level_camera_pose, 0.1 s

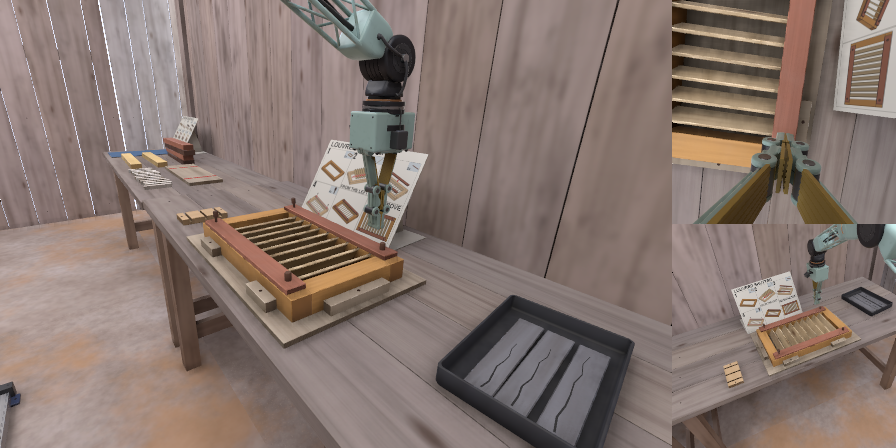R 101 259 755, 0 100 0, 79 -1 61, 0. Camera 388, 1 34 94, 100 -3 0
R525565439500600500579499561000

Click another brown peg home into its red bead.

R517562450500600500579500561000
